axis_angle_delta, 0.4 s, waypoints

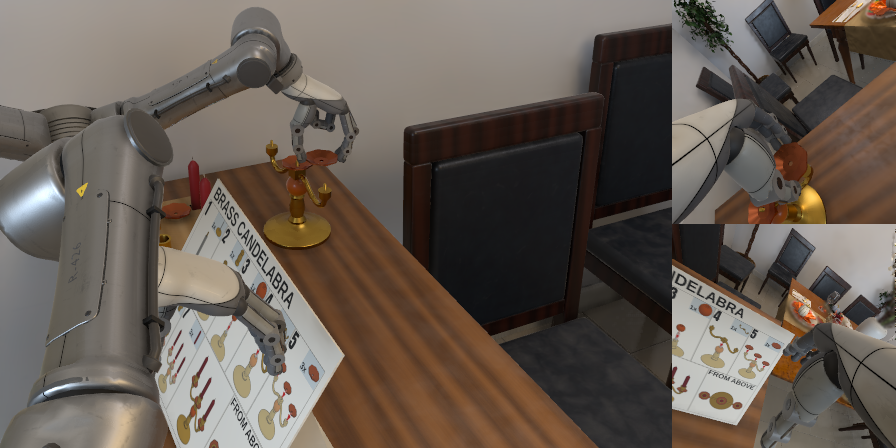R 512 -137 289, 1 0 -100, 100 0 1, 104, tips 9 -10 133, 25 112 135, 7 113 135, -11 113 131. L 764 416 215, -2 -1 -100, -100 -7 2, 51, tips 13 -16 134, 26 -83 136, 7 -84 135, -11 -45 64. Base. Camera 481 -720 806, 22 82 -53, 97 -25 2

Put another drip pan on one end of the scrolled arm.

right position: -0.1 0.0 0.0
left position: 0.7 0.1 -1.0; rotation: 0.19 -0.98 0.02 0.7; gripper: 3.6; thumb: -0.2 -0.6 -0.1; index: 0.0 0.3 -0.1; middle: 0.0 0.2 0.0; ring: 0.0 0.1 0.0
base: 0.0 0.0 0.0
